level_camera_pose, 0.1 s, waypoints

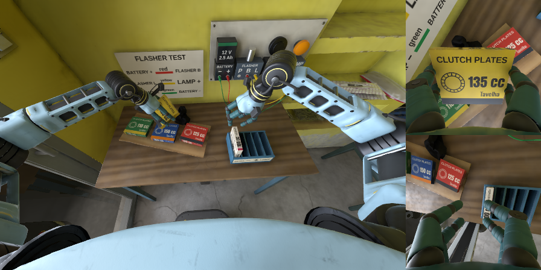R 127 395 333, -24 96 13, 96 23 13, 35, tips 19 -25 131, 19 25 131, -19 25 131, -19 -25 131. L -182 453 431, 28 89 37, 58 15 -80, 112, tips 19 66 130, 19 -70 128, -19 -70 128, -19 66 130. Base. Head -4 56. Camera 619, 0 83 55, 100 0 0
R532599333476596513596523513035t500500500i500500500m500500500r500500500 L454613358528589537558515420112t500500500i500500500m500500500r500500500 B500500500 E500500

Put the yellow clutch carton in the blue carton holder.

R525592337453585522587542524038t500499500i500503500m500503500r500498500 L472607354545578543535528411106t500470505i500552505m500549505r500452504 B501500500 E500499
